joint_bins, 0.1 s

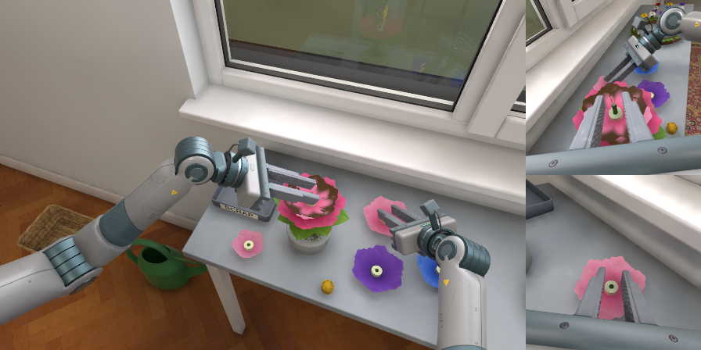R joints -1 39 15 92 -108 55 -40, 617 -496 43, 75 30 -59, 37 -93 0, 26. L joints 43 -8 -51 92 -133 67 -15, 559 -296 200, 15 -83 -53, -98 -18 -1, 29. Torso joints 711. Camera 87 -276 847, 62 10 -78, 9 -99 -6

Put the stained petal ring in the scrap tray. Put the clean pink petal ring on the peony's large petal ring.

128 126 128 126 128 128 125 52 127 128 128 127 128 127 127 58 128
